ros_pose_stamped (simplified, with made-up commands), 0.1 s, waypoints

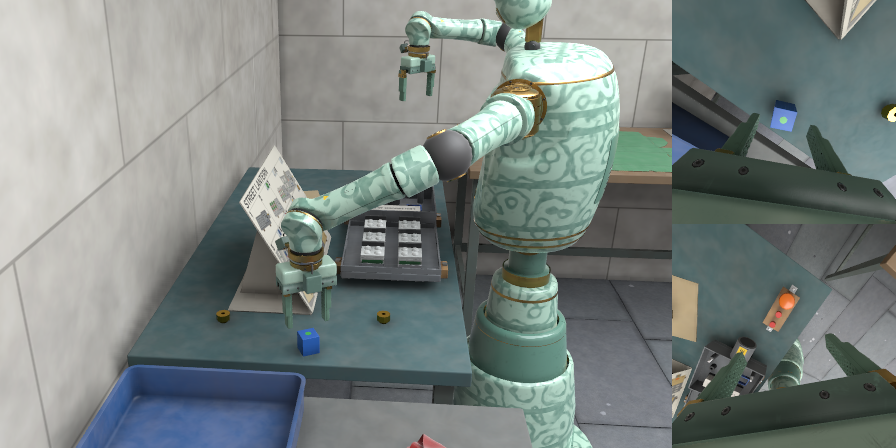R 419 -398 309, 1 0 -100, -50 -87 -1, 110. L 374 635 76, 0 0 -100, -75 -67 0, 66. Base. Camera -99 1760 792, 32 -87 -39, -94 -34 0
right_pose: {position: {x: 0.4194, y: -0.3981, z: 0.3089}, orientation: {x: -0.966, y: 0.259, z: -0.004, w: 0.003}}
right_gripper: {position: 0.1100}
left_pose: {position: {x: 0.3739, y: 0.6348, z: 0.0757}, orientation: {x: 0.913, y: -0.408, z: -0.001, w: 0.002}}
left_gripper: {position: 0.0664}
base: {forward: 0.0000, left: 0.0000, turn_left: 0.000}

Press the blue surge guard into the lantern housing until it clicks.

right_pose: {position: {x: 0.4198, y: -0.3986, z: 0.3086}, orientation: {x: -0.966, y: 0.258, z: -0.005, w: 0.001}}
left_pose: {position: {x: 0.3730, y: 0.6355, z: 0.0673}, orientation: {x: 0.913, y: -0.408, z: -0.001, w: 0.002}}
base: {forward: 0.0001, left: -0.0009, turn_left: 0.001}
